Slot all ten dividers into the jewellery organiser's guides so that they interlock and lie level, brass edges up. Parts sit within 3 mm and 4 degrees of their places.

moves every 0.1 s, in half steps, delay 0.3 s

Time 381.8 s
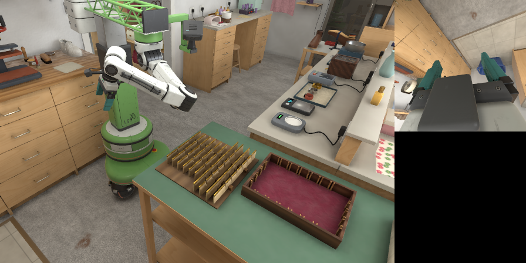C536 R401644497459591507552529420094e494636497

hold
R500496500
R500490500e500490500
R500480500e500480500
R500470500e500470500
R500462500e500464500
R500454502e498456498
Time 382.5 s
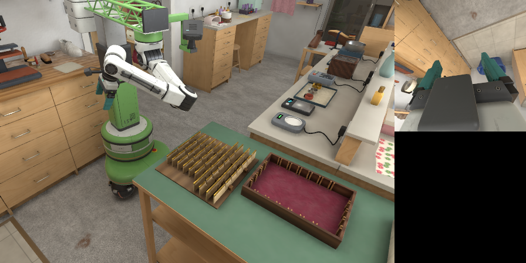C536 R401642497459591507552529420094e494634497

R500454502e498458498
R500456500e498458498
R500462500e500462500
R500466500e502464502
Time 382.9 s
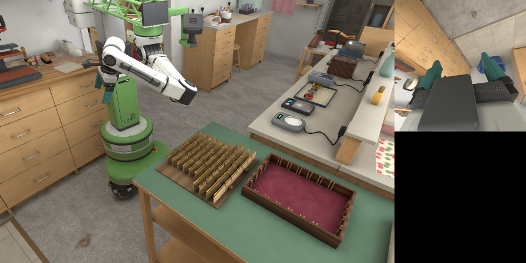C536 R401631497459591507552529420094e494625497

R500462500e500462502
R500454500e498456500
R498452502e498454500
R498454500e500454500
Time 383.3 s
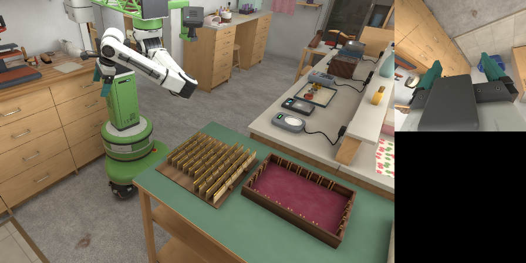C536 R401624497459591507552529420094e494617497

R500456500e500454500
R500458500e500458500
R500460500e500460500
R500460500e500462500
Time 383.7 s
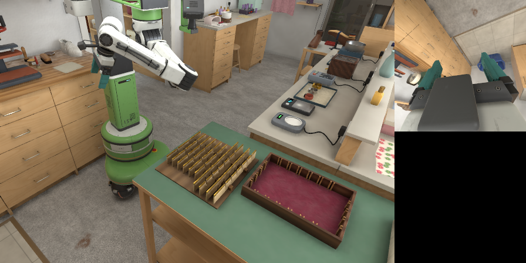C536 R401615497459591507552529420094e493607497

R500462500e500462500
R500462502e500462500
R500464502e500464500
R500464500e500466500
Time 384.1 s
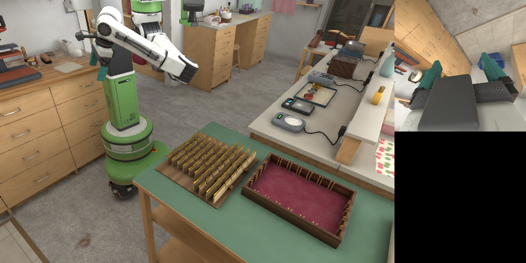C536 R401606497459591507552529420094e493599497

R500464500e500466500
R500466500e500466500
R500468500e500468500
R500468500e500468500
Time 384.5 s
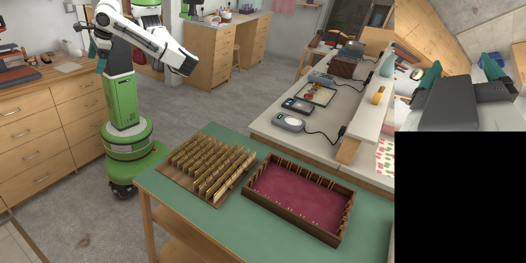C536 R401598497459591507552529420094e493591497

R500468500e500468500
R500468502e500468500
R500470500e500468502
R500466500e500466502
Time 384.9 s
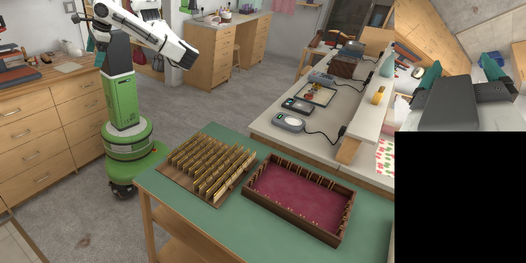C536 R401591497459591507552529420094e494584497

R500466500e500464502
R500472502e502470502
R500482500e500480502
R500492500
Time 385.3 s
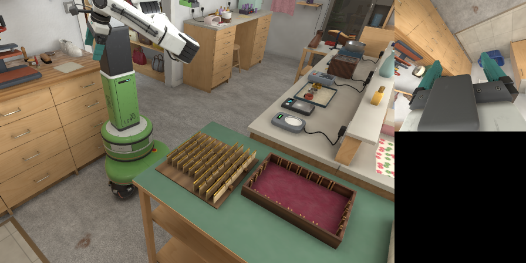C536 R401585497459591507552529420094e494577497

hold
hold
hold
hold
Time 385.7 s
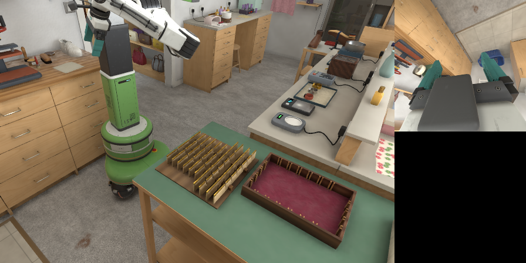C536 R401583497459591507552529420094e494575498

hold
Re516472505
Re529446510
Re539430517
Re535428519
hold
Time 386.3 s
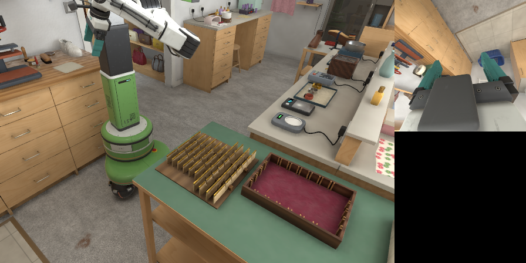C536 R401583497460591507552529420094e497569498

hold
Re526410526
Re530396530
hold
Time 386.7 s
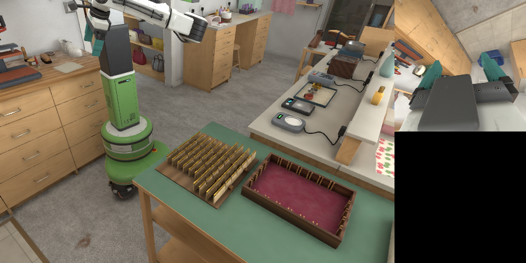C536 R401583497460591507552529420094e501560501

hold
hold
hold
B501499501
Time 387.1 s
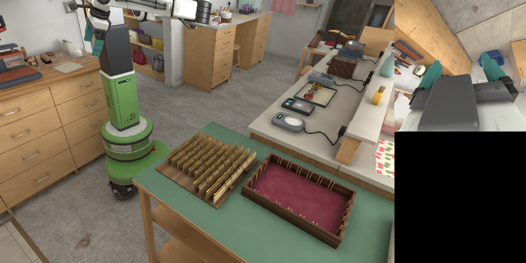C536 R401583497459591507552529420094e505547505

B505494504
B511488508
B517481512
R500500500 B522476516
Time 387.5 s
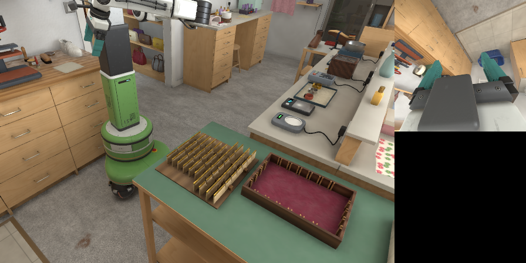C536 R402583497459591507552529420094e506547504

B526471519
B530466522
B533463524
B536461526
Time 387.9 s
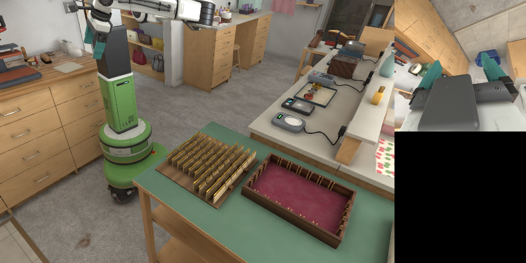C536 R406583485459591505555529422094e510547496

B538459527
B538458528
B537459527
B536461526
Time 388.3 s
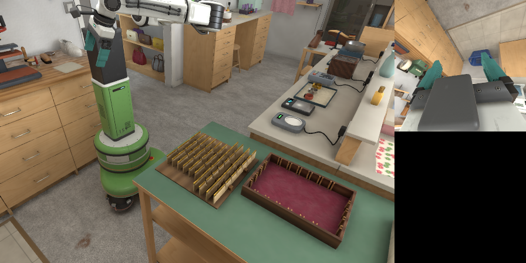C536 R416583465459591502561529426094e519547483

B534463525
B531466523
B527470520
B522475516
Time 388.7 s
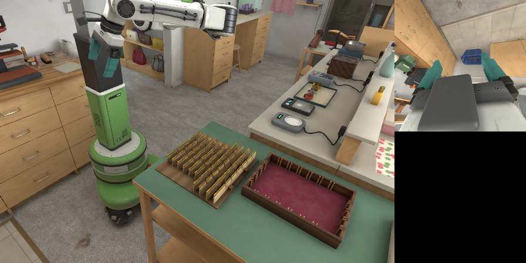C536 R428583443459591499567529432094e530547470

B517481512
B512487509
B506493505
B501496503
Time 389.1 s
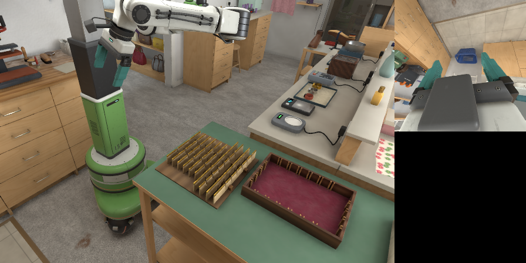C536 R438583428459591496571530436094e537547463

B500490505
B501480511
B501470517
B501462521
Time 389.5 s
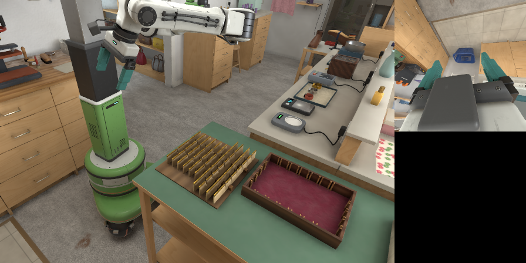C536 R440583427459591496572529437094e538547461

B502455525
B503449528
B503446530
B503445531
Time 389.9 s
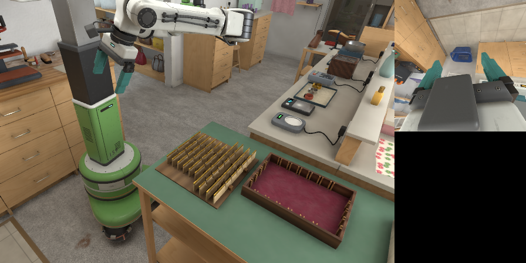C536 R440583417459591493575529441094e536547457

B503445531
B503447530
B502452527
B502458524
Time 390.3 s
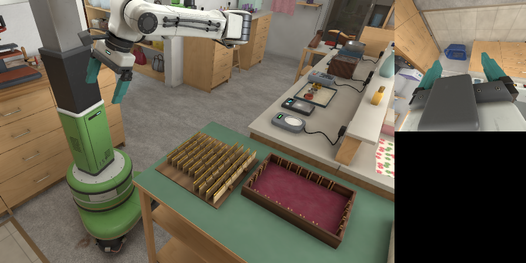C536 R442583399460591489581529449094e533547449

B502466520
B501474514
B500484508
B500493504
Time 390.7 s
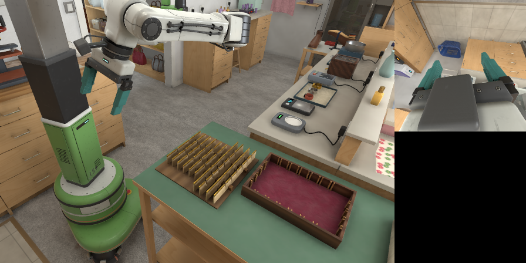C536 R445583388461591487584529455094e532547444

B499494504
B498487509
B497477515
B496468520
